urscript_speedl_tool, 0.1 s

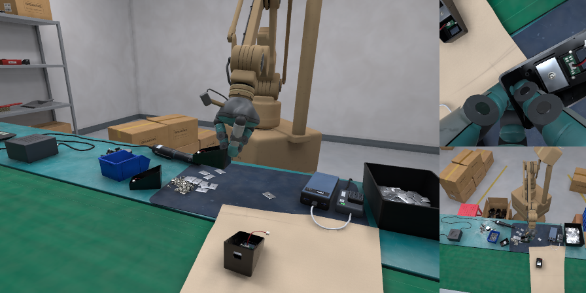R 31 197 568, -16 91 -39, -15 37 92, 0, tips 0 -9 119, 10 6 120, -7 4 118. Camera 342, 1 32 95, 100 -2 0

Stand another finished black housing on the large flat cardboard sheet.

speedl(in_tool([-0.141, -0.184, 0.047, 0.11, -0.09, -0.17]), a=5)
rq_move(255)
set_thumb([0.000, 0.000, 0.000])
set_index([0.000, 0.000, 0.000])
set_middle([0.000, 0.000, 0.000])
